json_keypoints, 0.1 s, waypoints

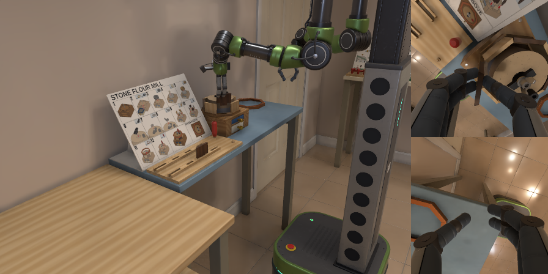R 436 -357 962, 0 0 -100, -93 -38 0, 26, tips 0 -22 146, 12 20 147, -12 21 147. L 469 254 1013, 5 -6 -100, 71 -70 8, 3, tips 0 11 145, 12 -9 147, -12 -10 146. Base. Camera -340 1395 1387, 57 -73 -38, -79 -61 -3
{"right": {"points": [435.4, -356.6, 1081.9, 456.6, -348.4, 961.9, 414.5, -365.6, 961.9], "thumb": [0.0, -21.9, 145.7], "index": [11.5, 20.4, 146.5], "middle": [-11.5, 21.0, 146.7]}, "left": {"points": [463.9, 261.6, 1132.3, 477.6, 246.0, 1013.6, 461.2, 262.5, 1011.8], "thumb": [0.0, 11.4, 144.9], "index": [11.5, -8.6, 146.6], "middle": [-11.5, -9.5, 146.5]}, "base": [0.0, 0.0, 0.000]}

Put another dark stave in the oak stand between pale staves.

{"right": {"points": [435.3, -356.1, 1082.1, 456.8, -347.6, 962.0, 414.0, -365.6, 962.1], "thumb": [0.0, -22.5, 145.2], "index": [11.5, 20.7, 146.6], "middle": [-11.5, 21.5, 146.8]}, "left": {"points": [464.3, 259.1, 1129.8, 477.0, 243.8, 1011.0, 462.9, 257.9, 1009.4], "thumb": [0.0, 2.2, 141.2], "index": [11.5, -1.0, 143.4], "middle": [-11.5, -2.8, 143.4]}, "base": [0.0, -0.2, 0.000]}
